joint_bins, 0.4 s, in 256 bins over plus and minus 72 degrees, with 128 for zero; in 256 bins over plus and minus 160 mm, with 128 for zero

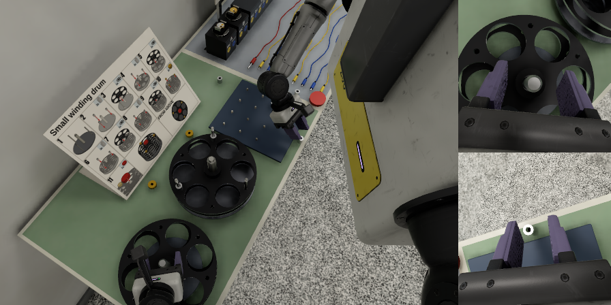R joints -20 56 -46 109 70 -63 65, 42 -272 77, -53 41 -74, 61 79 0, 34. L joints 5 27 -30 94 66 -60 116, 406 128 126, 12 -70 -71, -99 -17 0, 65. Torso joints 563. Base. Camera 243 225 880, 1 -46 -89, -100 -1 -1

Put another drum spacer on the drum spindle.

125 128 127 126 127 132 126 93 128 128 128 128 128 128 128 175 128 128 128 128
